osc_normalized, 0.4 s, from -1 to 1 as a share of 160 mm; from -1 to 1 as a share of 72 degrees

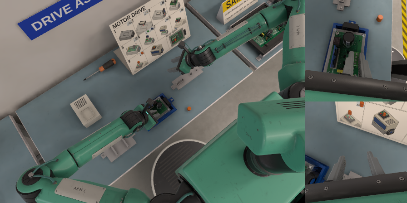R 534 -186 111, 53 35 -77, 54 -84 -1, 49. L 395 27 73, 0 -63 -78, -100 0 0, 11. Base. Camera 174 228 1064, 27 -22 -94, -62 -79 1

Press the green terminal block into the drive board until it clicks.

[-0.002, 0.002, 0.002, 0.000, 0.000, 0.000, 0.11, 0.000, -0.008, -0.042, 0.000, 0.000, 0.000, 1.00, 0.000, 0.000, 0.000]
